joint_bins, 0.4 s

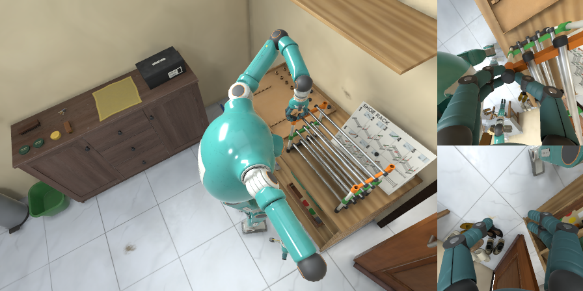R joints 51 86 -118 125 13 -34 26, 124 -393 636, -1 2 -100, 34 94 2, 59, tips 0 -39 145, 12 37 146, -12 37 146. L joints 118 68 -77 133 -63 85 78, 295 128 1056, -4 1 -100, 98 -20 -4, 14, tips 0 15 144, 12 -16 147, -12 -17 146. Torso joints 462. Base. Camera -58 -638 2115, -4 55 -84, 98 -14 -14

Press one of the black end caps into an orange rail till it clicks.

128 128 128 128 128 128 128 121 128 128 128 128 128 128 128 128 128 128 128 128 128 128 128 128 43 128 142 133 128 115 131 128 115 131 128 128 128 128
